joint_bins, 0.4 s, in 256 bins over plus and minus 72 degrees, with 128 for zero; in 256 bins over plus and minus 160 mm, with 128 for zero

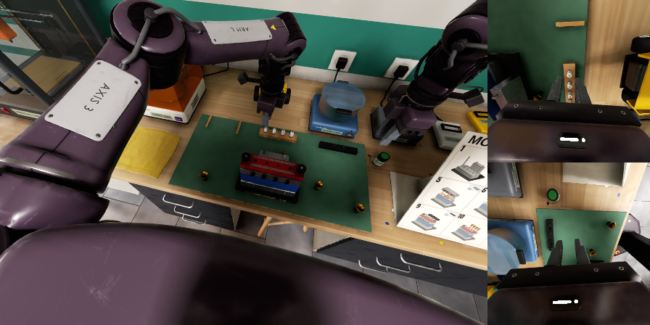R joints 123 40 -128 92 -74 24 39, 530 -266 945, 0 0 -100, -99 -13 0, 24. L joints 98 3 -116 53 -74 22 44, 604 55 851, 0 0 -100, 99 -12 0, 24. Torso joints 665. Base. Camera 123 15 1360, 49 13 -86, 24 -97 0

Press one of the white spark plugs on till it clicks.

128 128 128 128 128 128 128 55 123 127 127 126 132 125 128 56 128 128 128 128
